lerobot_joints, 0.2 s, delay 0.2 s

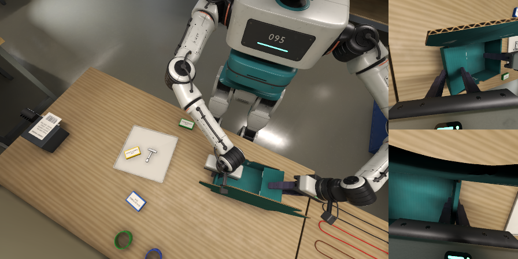R joints 84 3 -108 63 91 -74 58, 519 -15 16, 1 -5 -100, 5 -100 5, 12. L joints 61 54 -66 91 94 -75 34, 494 219 79, 3 -44 -90, 6 -90 44, 47. Torso joints 362. Base. Camera 708 -65 809, -40 -13 -91, -37 93 3
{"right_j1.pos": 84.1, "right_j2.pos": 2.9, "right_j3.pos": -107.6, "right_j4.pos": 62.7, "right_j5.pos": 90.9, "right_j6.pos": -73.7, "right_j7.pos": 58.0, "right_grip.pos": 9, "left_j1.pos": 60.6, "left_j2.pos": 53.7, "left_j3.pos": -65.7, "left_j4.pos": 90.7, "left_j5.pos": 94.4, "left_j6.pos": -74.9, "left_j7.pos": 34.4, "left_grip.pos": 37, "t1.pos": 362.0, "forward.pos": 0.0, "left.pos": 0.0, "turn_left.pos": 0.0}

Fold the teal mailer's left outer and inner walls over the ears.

{"right_j1.pos": 83.7, "right_j2.pos": 1.1, "right_j3.pos": -108.3, "right_j4.pos": 60.5, "right_j5.pos": 90.9, "right_j6.pos": -75.3, "right_j7.pos": 58.1, "right_grip.pos": 6, "left_j1.pos": 66.8, "left_j2.pos": 43.8, "left_j3.pos": -74.1, "left_j4.pos": 91.8, "left_j5.pos": 77.9, "left_j6.pos": -84.4, "left_j7.pos": 49.2, "left_grip.pos": 28, "t1.pos": 361.7, "forward.pos": 0.0, "left.pos": 0.0, "turn_left.pos": 0.0}
